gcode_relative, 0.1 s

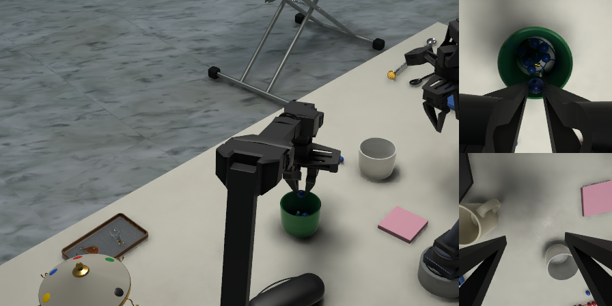R 193 -217 172, -4 1 -100, -4 100 2, 66. L 302 96 85, 3 -6 -100, 82 57 -1, 14. Camera -512 868 1047, 64 -47 -61, -62 -79 -5

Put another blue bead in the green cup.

T2 G91 G1 X-3.1 Y2.7 Z-7.7 A0.3 B0.4 C0.2 S4.3
